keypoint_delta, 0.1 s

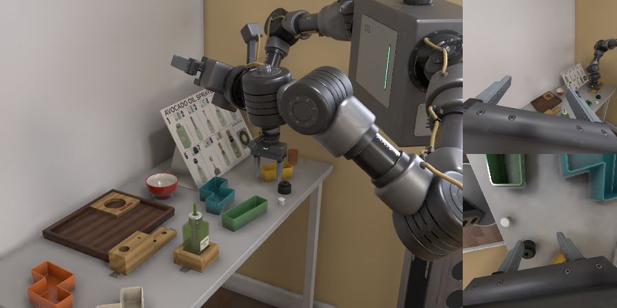R 125 827 1698, 0 100 0, -88 0 48, 67. L -41 272 974, -47 7 88, 82 41 40, 110. Camera 1646, 0 40 91, 100 -1 0

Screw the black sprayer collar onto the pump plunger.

R500500500 L500500500
